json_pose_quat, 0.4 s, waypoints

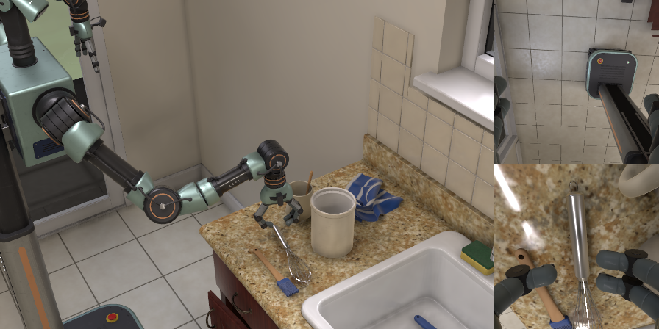R 533 -508 68, 2 -6 -100, 96 -28 4, 33, tips 0 -26 130, 12 24 131, -12 24 131. L 314 326 316, 0 0 -100, 0 -100 0, 126, tips 0 75 145, 12 -74 147, -12 -74 147. Camera -253 -1779 1339, 39 72 -58, 86 -51 -5
{"right": {"position": [0.533, -0.508, 0.068], "rotation": [0.029, 0.801, 0.598, -0.008], "gripper": 0.033, "thumb": [0.000, -0.026, 0.130], "index": [0.012, 0.024, 0.131], "middle": [-0.012, 0.024, 0.131]}, "left": {"position": [0.314, 0.326, 0.316], "rotation": [0.000, -1.000, 0.000, 0.001], "gripper": 0.126, "thumb": [0.000, 0.075, 0.145], "index": [0.012, -0.074, 0.147], "middle": [-0.012, -0.074, 0.147]}}

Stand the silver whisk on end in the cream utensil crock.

{"right": {"position": [0.535, -0.514, 0.057], "rotation": [0.021, 0.794, 0.607, -0.027], "thumb": [0.000, -0.025, 0.129], "index": [0.012, 0.025, 0.131]}, "left": {"position": [0.315, 0.326, 0.316]}}
